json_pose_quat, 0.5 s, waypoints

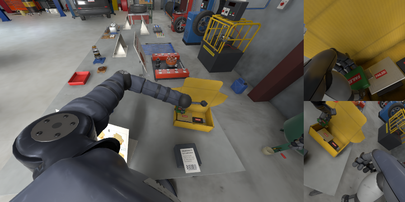R 406 -272 1184, 0 0 -100, 82 58 0, 67, tips 15 6 124, 21 88 126, 4 88 125, -13 89 122, -28 90 109. L 576 119 930, 3 -8 -100, -91 -41 1, 44, tips 15 -16 124, 21 -76 125, 4 -76 125, -13 -76 122, -27 -72 109. Base. Head 36 49. Camera 114 45 1499, 53 38 -76, 58 -81 0
{"right": {"position": [0.406, -0.272, 1.184], "rotation": [0.001, 0.460, 0.888, -0.001], "gripper": 0.067, "thumb": [0.015, 0.006, 0.124], "index": [0.021, 0.088, 0.126], "middle": [0.004, 0.088, 0.125], "ring": [-0.013, 0.089, 0.122], "little": [-0.028, 0.090, 0.109]}, "left": {"position": [0.576, 0.119, 0.930], "rotation": [0.027, 0.839, -0.543, 0.034], "gripper": 0.044, "thumb": [0.015, -0.016, 0.124], "index": [0.021, -0.076, 0.125], "middle": [0.004, -0.076, 0.125], "ring": [-0.013, -0.076, 0.122], "little": [-0.027, -0.072, 0.109]}, "base": [0.000, 0.000, 0.000], "head": [0.621, 0.856]}

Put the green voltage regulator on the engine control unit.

{"right": {"little": [-0.028, 0.091, 0.109]}, "left": {"position": [0.609, 0.070, 0.873], "rotation": [0.027, 0.839, -0.543, 0.036], "gripper": 0.030, "thumb": [0.016, -0.042, 0.118], "index": [0.021, -0.062, 0.122], "middle": [0.004, -0.068, 0.123], "ring": [-0.012, -0.073, 0.121]}, "head": [0.619, 0.856]}
